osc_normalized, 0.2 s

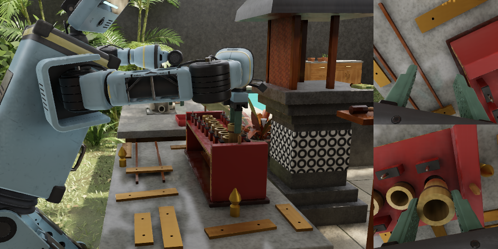R 549 -261 239, 0 1 -100, -35 -93 -1, 44. L 618 297 240, 0 0 -100, 50 -86 1, 53. Base. Camera -147 -1200 506, 47 86 -22, 88 -48 -1

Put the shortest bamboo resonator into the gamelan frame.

[0.000, 0.002, -0.022, 0.000, 0.000, 0.000, 0.37, 0.000, 0.000, 0.000, 0.000, 0.000, 0.000, 0.04, 0.000, 0.000, 0.000]
